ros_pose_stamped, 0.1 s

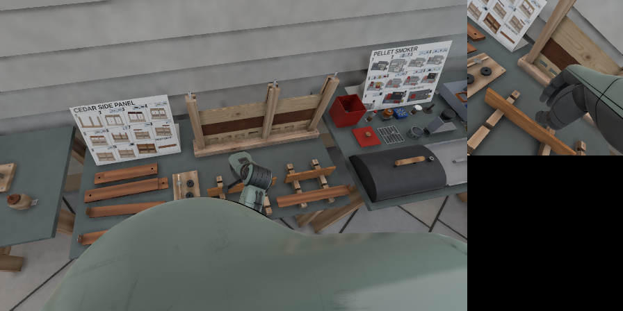R 447 -198 849, 2 1 -100, 99 -13 2, 23, tips 19 35 149, 27 77 150, 5 77 150, -16 77 145. Base. Head -24 60. Camera 91 -27 1688, 46 -20 -87, -40 -92 0
pose: {position: {x: 0.4471, y: -0.1975, z: 0.8489}, orientation: {x: 0.751, y: 0.660, z: 0.010, w: 0.003}}
gripper: {position: 0.0226}
thumb: {thumb_x: 0.0193, thumb_y: 0.0352, thumb_z: 0.1487}
index: {index_x: 0.0271, index_y: 0.0767, index_z: 0.1500}
middle: {middle_x: 0.0049, middle_y: 0.0770, middle_z: 0.1499}
ring: {ring_x: -0.0162, ring_y: 0.0770, ring_z: 0.1454}
base: {forward: 0.0000, left: 0.0000, turn_left: 0.000}
head: {pan: -0.414, tilt: 1.045}

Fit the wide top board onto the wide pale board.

pose: {position: {x: 0.4311, y: -0.2160, z: 0.8208}, orientation: {x: 0.768, y: 0.640, z: -0.001, w: -0.001}}
gripper: {position: 0.0229}
thumb: {thumb_x: 0.0192, thumb_y: 0.0350, thumb_z: 0.1488}
index: {index_x: 0.0271, index_y: 0.0761, index_z: 0.1501}
